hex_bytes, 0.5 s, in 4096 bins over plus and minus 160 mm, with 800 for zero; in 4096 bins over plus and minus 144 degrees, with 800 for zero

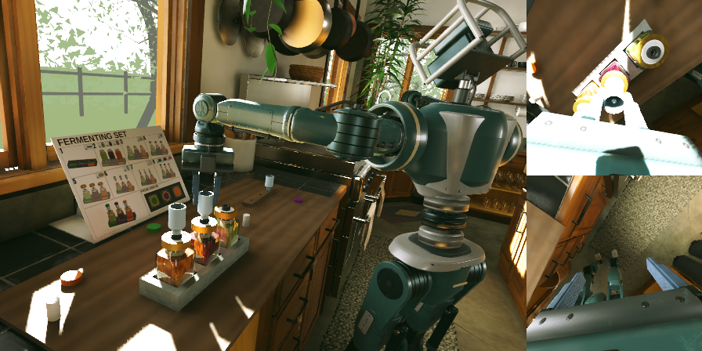R 582 222 1317, 0 100 0, 90 0 43, 110. L -103 282 716, 0 100 0, 99 0 15, 33. Base. Camera 476, 3 28 96, 99 -11 0

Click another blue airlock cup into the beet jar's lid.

8008008008008008000008027F989D800800800C86800800800
